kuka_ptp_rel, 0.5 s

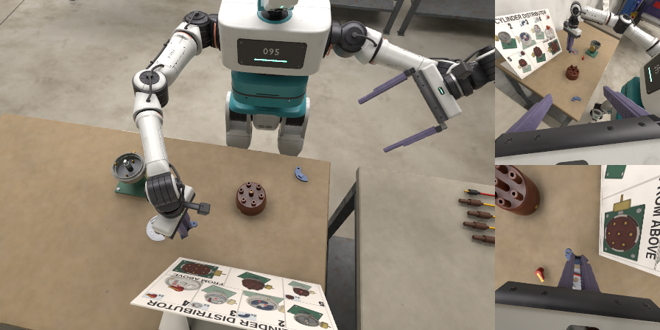R joints 96 16 -100 40 -80 89 -51, 635 -202 77, 0 0 -100, 97 -26 0, 14. L joints 51 73 -8 104 -53 99 -8, 385 284 310, 18 -74 -65, -80 -49 34, 128. Torso joints 380. Camera 883 10 903, -50 -6 -86, -11 99 0

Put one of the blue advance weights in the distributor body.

R: PTP_REL {A1 3.85, A2 9.88, A3 0.56, A4 11.59, A5 0.39, A6 2.36, A7 2.19}
R: GRIP(9.7)
L: PTP_REL {A1 0.01, A2 0.01, A3 0.01, A4 0.06, A5 0.01, A6 -0.02, A7 0.05}
